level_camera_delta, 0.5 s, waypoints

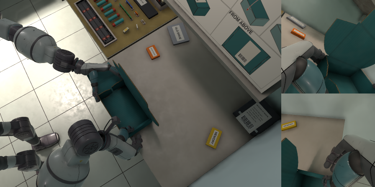R -82 855 133, 23 79 57, 48 42 -77, 20, tips 20 39 153, 30 79 155, 6 79 155. L -178 891 335, 50 36 -79, -84 0 -54, 119, tips 22 21 148, 30 -134 152, 6 -129 155. Base. Camera 934, -6 94 33, 100 6 0

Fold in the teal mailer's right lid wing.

R538461498511460450521t501489501i500509500m500510500 L498501499501499500498t499473505i500532507m500514501 B500500500
